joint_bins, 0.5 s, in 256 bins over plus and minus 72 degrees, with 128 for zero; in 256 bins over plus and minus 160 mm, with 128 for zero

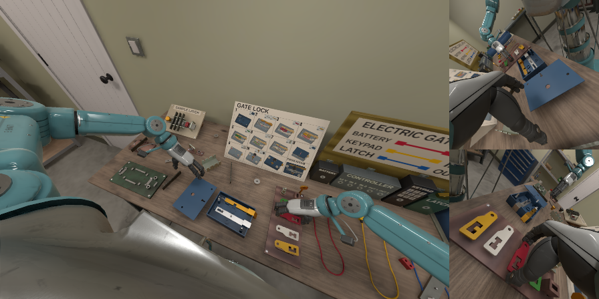R joints 53 40 -81 93 88 -49 -55, 381 -104 26, 0 0 -100, -9 100 0, 77, tips 15 1 124, 21 93 125, 4 93 125. L joints 73 76 -102 102 121 -47 -82, 346 328 91, 0 0 -100, -8 100 0, 96, tips 16 13 123, 22 -106 124, 4 -107 126. Torso joints 425. Base. Camera 104 35 620, 59 30 -75, 45 -89 0

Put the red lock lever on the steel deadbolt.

128 128 128 128 128 128 128 154 128 136 129 128 124 129 128 126 128 128 128 128 128 128 128 128 255 128 128 128 128 128 128 128 128 128 128 128 128 128
